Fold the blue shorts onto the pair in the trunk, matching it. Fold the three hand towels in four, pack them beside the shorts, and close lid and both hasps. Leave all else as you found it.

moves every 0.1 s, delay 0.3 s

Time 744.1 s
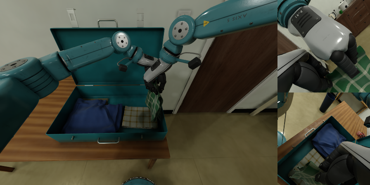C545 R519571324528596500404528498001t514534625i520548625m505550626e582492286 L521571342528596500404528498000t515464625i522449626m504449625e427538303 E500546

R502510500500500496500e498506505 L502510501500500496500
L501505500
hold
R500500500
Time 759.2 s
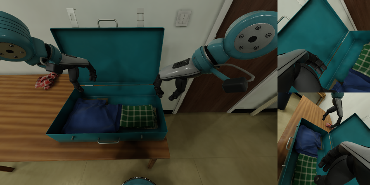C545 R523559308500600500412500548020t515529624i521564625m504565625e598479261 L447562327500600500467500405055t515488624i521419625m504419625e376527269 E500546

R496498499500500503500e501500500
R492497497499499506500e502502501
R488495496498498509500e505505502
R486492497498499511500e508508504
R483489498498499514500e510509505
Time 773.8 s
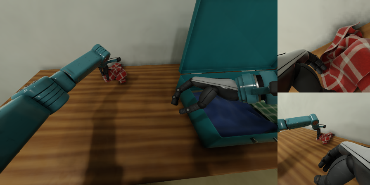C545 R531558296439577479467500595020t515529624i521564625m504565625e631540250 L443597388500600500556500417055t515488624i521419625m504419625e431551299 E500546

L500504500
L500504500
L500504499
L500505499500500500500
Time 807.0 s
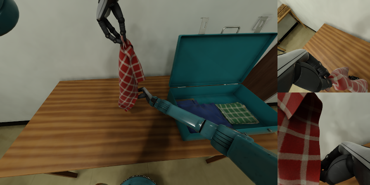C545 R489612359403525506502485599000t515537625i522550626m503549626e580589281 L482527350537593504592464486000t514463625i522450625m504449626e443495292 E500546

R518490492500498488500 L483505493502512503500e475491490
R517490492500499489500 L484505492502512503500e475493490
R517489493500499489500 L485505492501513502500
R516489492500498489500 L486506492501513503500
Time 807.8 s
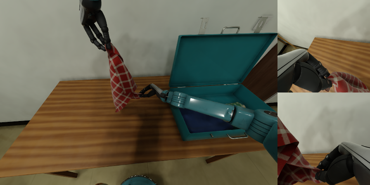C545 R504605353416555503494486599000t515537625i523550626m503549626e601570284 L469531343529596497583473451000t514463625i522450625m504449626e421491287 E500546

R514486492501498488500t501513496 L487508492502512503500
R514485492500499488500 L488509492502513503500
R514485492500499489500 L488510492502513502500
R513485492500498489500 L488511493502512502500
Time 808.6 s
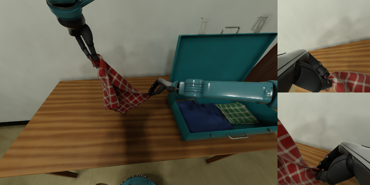C545 R517594346438579501486487598000t515537625i523550625m503549626e611542286 L458539337520598494561483423000t514463625i522450625m504449626e403496281 E500546

R509483492500498489500 L492512493502512503500
R508484491500498488500 L493512493502512502500
R507483491500499488500 L494513493502513502500
R507482491500499488500 L494513493503513503500
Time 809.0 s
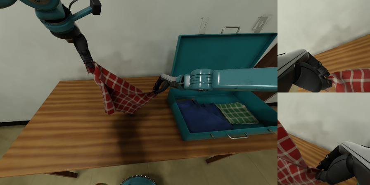C545 R522587342452588501483489598000t515538625i522550625m503548626e612529285 L454544333514599494546488412000t514463625i522450625m504449626e395500278 E500546

R507481491500498489500 L494514492502513503500
R506481492500498489500 L494514492502512503500
R505481492500499489500e492475496 L495515493502512502500
R505481491500499488500 L495516493502513503500
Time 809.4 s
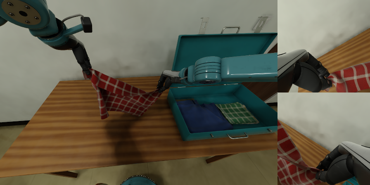C545 R526580339467594501479492598000t515538625i522550625m503548626e611519283 L451549330509599496529493405000t515463625i522450625m504449626e389504275 E500546

R505480491500499488500 L496516493502513503500
R505480491500499489500 L497515493502513502500
R504481492500499490500 L497515493502511502500
R502484493500499491500 L497514494502510502500
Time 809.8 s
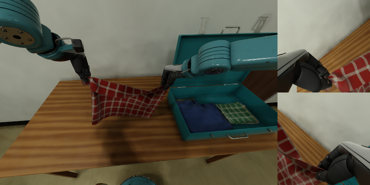C545 R529572335483599500476495597000t514538625i522550625m503548626e609509281 L449556327504600497511497401000t515463625i522450625m504449626e384509272 E500546

R501487495500499493500 L498511496501508502500
R501490497500499495500 L499508497501506501500
R501495498
hold
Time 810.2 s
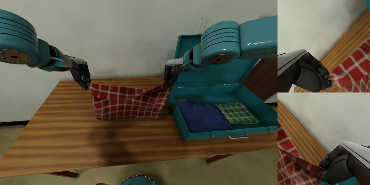C545 R531565332497600501475498597000t514538625i522550625m503548626e606502279 L447562325501600500495500400000t515463625i522450625m504449626e379514269 E500546

hold
L501500500
hold
hold
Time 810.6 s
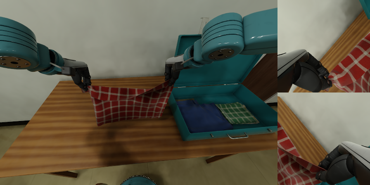C545 R532563331500600501474499597000t514538625i523550625m503548626e605499278 L447563324500600501491501400000t515463625i522450625m504449626e378516268 E500546

hold
hold
hold
hold
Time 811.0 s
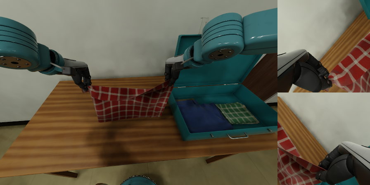C545 R532563331500600501474499597000t514538625i523550625m503548626e605500278 L447563324501600501491501400000t515463625i522450625m504449626e378516268 E500546

hold
hold
hold
hold
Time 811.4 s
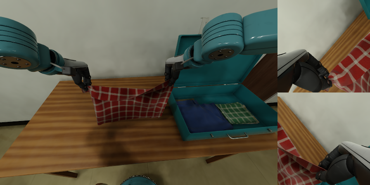C545 R532563331500600501474499597000t514538625i523550625m503548626e605500278 L447563324501600501491501400000t515463625i522450625m504449626e378516268 E500546

hold
hold
hold
hold
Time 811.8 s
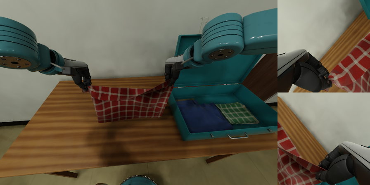C545 R532563331500600501474499597000t514538625i523550625m503548626e605500278 L447563324501600501491501400000t515463625i522450625m504449626e378516268 E500546

hold
hold
hold
hold
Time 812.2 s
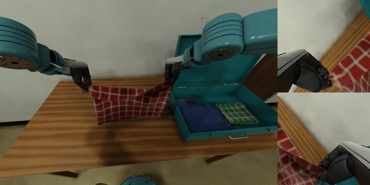C545 R532563331500600501474499597000t514538625i523550625m503548626e605500278 L447563324501600501491501400000t515463625i522450625m504449626e378516268 E500546

hold
hold
R501499500 L499502500
R501499501499500501500 L498505500
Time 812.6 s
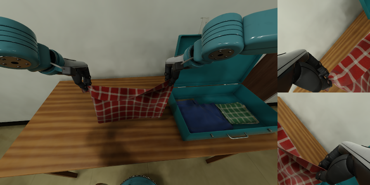C545 R532563331500600501474499597000t514538625i523550625m503548626e605500278 L447563324501600501491501400000t515463625i522450625m504449626e378516268 E500546

R502498501499500502500 L498508500500500501500
R502498500499500503500 L497510500
R503497500499500503500 L497510501
R503497500499500503500 L497510501e498501498
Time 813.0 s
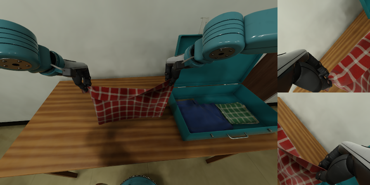C545 R532563331499600500474500597000t514538625i523550625m503548626e605500278 L447565324500600501491501400000t515463625i522450625m504449626e378516268 E500546

R502497500499500503500 L497511500
R502497500499500503500 L497510500
R503498500 L498509500
R503498500499500502500 L498508501
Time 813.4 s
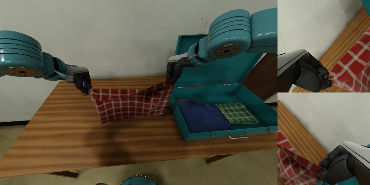C545 R533562331494600498474500597000t514538625i523550625m503548626e607501277 L446569324500600501491501400000t515463625i522450625m504449626e377518268 E500546

L498507500
R501499500500500501500 L499505500
hold
hold
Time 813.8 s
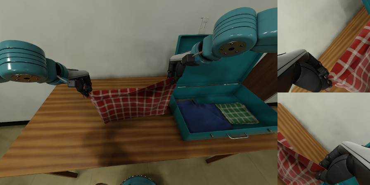C545 R534561331491600497474500597000t514538625i523550625m503548626e609502276 L445573325500600501491501400000t515463625i522450625m504449626e377519267 E500546

hold
hold
L499500500
hold
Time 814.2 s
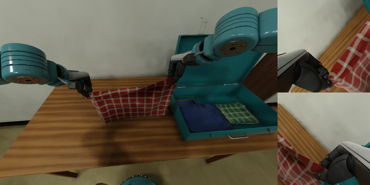C545 R534561331491600497474500597000t514538625i523550625m503548626e610503275 L445574325500600501491501400000t515463625i522450625m504449626e376520267 E500546

L500500500499500500500
hold
hold
hold
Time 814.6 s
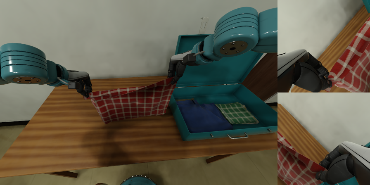C545 R534561331491600497474500597000t514538625i523550625m503548626e610503275 L444574325500600500491500400000t515463625i522450625m504449626e376520267 E500546

hold
hold
hold
hold
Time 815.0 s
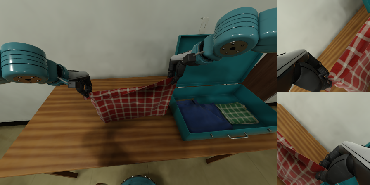C545 R534561331491600497474500597000t514538625i523550625m503548626e610503275 L445574325500600500491500400000t515463625i522450625m504449626e376520268 E500546

hold
hold
hold
hold
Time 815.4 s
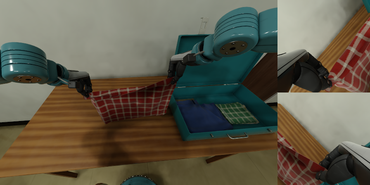C545 R534561331491600497474500597000t514538625i523550625m503548626e610503275 L445574325500600500491500400000t515463625i522450625m504449626e376520268 E500546

hold
hold
hold
hold
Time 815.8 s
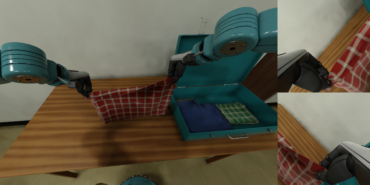C545 R534561331491600497474500597000t514538625i523550625m503548626e610503275 L445574325500600500491500400000t515463625i522450625m504449626e376520268 E500546

hold
hold
hold
hold
hold
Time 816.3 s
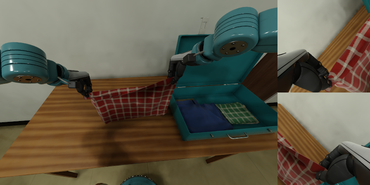C545 R534561331491600497474500597000t514538625i523550625m503548626e610503275 L445574325500600500491500400000t515463625i522450625m504449626e376520268 E500546

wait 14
L499500500
R497503498499500500500 L496502498
R493507496498500500500 L493506495498500500500
R489512495497500500500e490497508 L489510493497501500500
R487516495495500499500 L487513494496501501500
R487519496494500499500 L488515496495500501500
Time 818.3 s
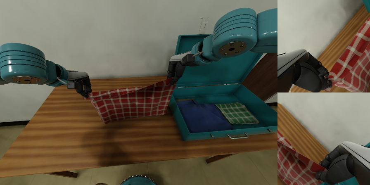C545 R533562331491599496474501597000t514538625i523550625m503548626e609503276 L443574324500600500491500400000t515463625i522450625m504449626e376520267 E500546

R490521499495500499500 L490518498494500500500
R494521504497500499500 L494519503496500500500
R498520508498500500500 L497519507498500500500
R499517514 L499515513
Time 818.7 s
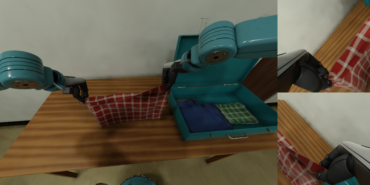C545 R528569329492599489474508596000t514538625i523550625m503548626e605502280 L439580322499600493491493401000t515463625i522450625m504449626e374523264 E500546

R500512519501501500500 L500511517501500500500
R502508521502500500500e494503506 L502508519502500500500
R503505522502500501500 L504505519502500500500
R504503523502500501500 L505503520502500500500e508496513
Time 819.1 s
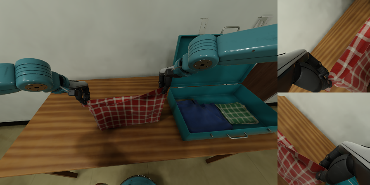C545 R527576333492599487474511596000t514538625i523550625m503548626e602506285 L437587325499599490491490401000t515463625i522450625m504449626e374526265 E500546

R505503523502500501500 L505502520503500500500
R505504522502500500500 L504503520
R504504522502500500500 L503504520502500499500
R502507522503500501500 L502505519502500499500
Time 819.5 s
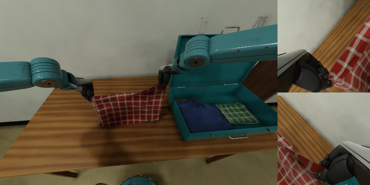C545 R528579342491599489474508596000t514538625i523550625m503548626e600508287 L439589334499600493491492401000t515463625i522450625m504449626e377526271 E500546

R501509522503500501500 L501507519503500500500
R500511521503500501500 L500509518503500500500
R499511519e491507508 L500511517503500500500
R499512517502500500500 L500512515
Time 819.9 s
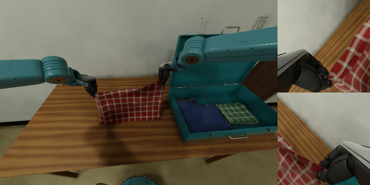C545 R530581352491599492474505596000t514538625i523550625m503548626e598511290 L440591342500600495491495401000t515463625i522450625m504449626e381526275 E500546

R500511514502500500500 L500511512502500500500
R500509511502500501500 L499508509502500500500
R500506508 L499506507
R500503504 L500503504501500499500
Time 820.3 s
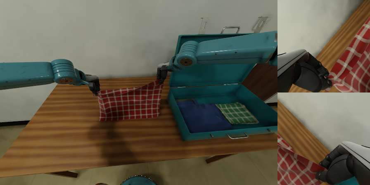C545 R529586360490599495474502597000t514538625i522550625m503548626e595515293 L440596349499600498491498400000t515463625i522450625m504449626e383528279 E500546

R500501501501500500500
hold
hold
R500500500
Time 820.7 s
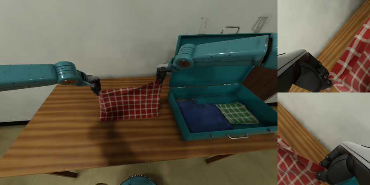C545 R529588362489599496474501597000t514538625i522550625m503548626e593517295 L440598351500600500491500400000t515463625i522450625m504449626e384530281 E500546

hold
R500500501 L499501501
R499502505 L499502503
R498504510 L499503507
R498506516 L499505511501500500500e506498506
R498507520501500500500 L498507514e507499507
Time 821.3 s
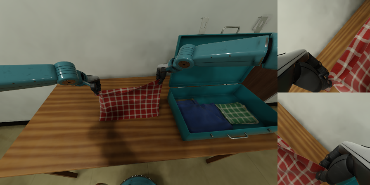C545 R529588363489599497474500597000t514538625i523550625m503548626e593518295 L440598352500600500491500400000t515463625i522450625m504449626e384530280 E500546

R498509520 L498507515e508502508
R498509520502500500500 L498509515501500500500e507507508
R497510520 L498509515e507508508
R498512519 L498511515501500500500e508507508
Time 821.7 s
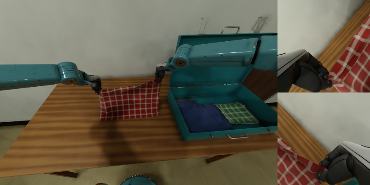C545 R528591369489599497474500597000t514538625i522550625m503548626e590521298 L439600356500600501491501400000t515463625i522450625m504449626e386530283 E500546

R498512519502501500500 L498512516
R498514517 L498514515502500500500
R498515516502500500500 L497516515
R498516514 L498516515502500500500
